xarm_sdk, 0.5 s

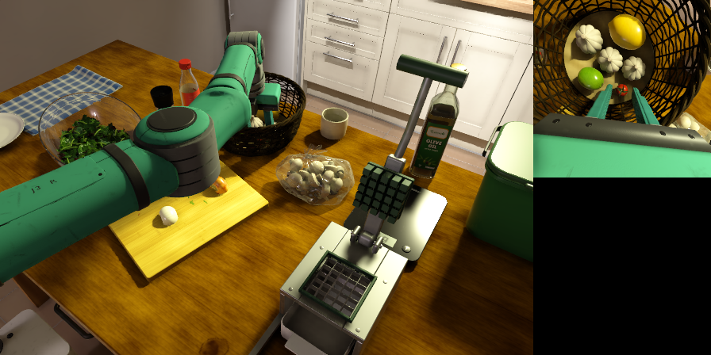R 2 829 41, -3 20 -98, 92 40 6, 46. Camera 514 151 695, -43 59 -69, 82 58 -1
arm.set_servo_cartesian([2.4, 829.0, 41.2, 176.7, -11.1, 114.0])
arm.set_gripper_position(307)

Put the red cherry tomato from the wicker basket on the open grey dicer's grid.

arm.set_servo_cartesian([1.5, 833.3, 24.0, 176.6, -11.3, 114.1])
